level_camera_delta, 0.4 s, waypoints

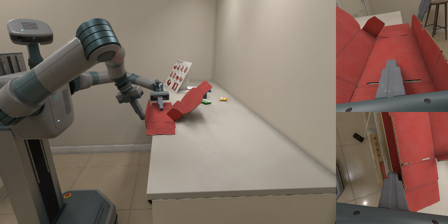R -141 369 954, 38 91 17, 90 -31 -31, 0. L -49 396 1167, 11 33 -94, -99 1 -12, 0. Base. Camera 1274, -1 34 94, 100 2 0

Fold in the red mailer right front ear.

R519500460510499520501 L498518500505500502500 B500500500
